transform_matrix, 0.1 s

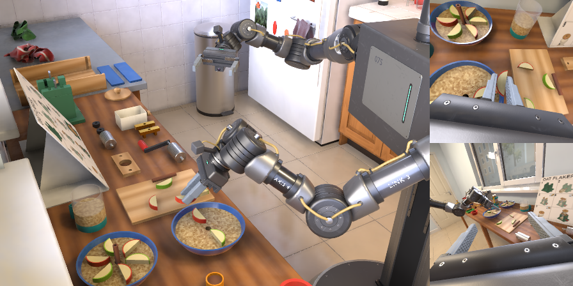R 473 -447 245, 50 86 -7, 87 -50 3, 110. L 656 -11 93, 67 -6 -74, -9 -100 1, 20. Camera 822 929 816, -21 -83 -51, -97 25 -1
right matrix: 0.009 0.868 0.497 0.473 0.078 -0.496 0.865 -0.447 0.997 0.031 -0.072 0.245; gripper: 0.110
left matrix: 0.738 -0.087 0.669 0.656 -0.059 -0.996 -0.064 -0.011 0.672 0.007 -0.740 0.093; gripper: 0.020

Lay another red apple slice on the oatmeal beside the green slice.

right matrix: 0.008 0.868 0.497 0.473 0.078 -0.496 0.865 -0.447 0.997 0.032 -0.072 0.245
left matrix: 0.731 0.172 0.661 0.652 0.129 -0.985 0.114 0.020 0.670 0.002 -0.742 0.092; gripper: 0.017
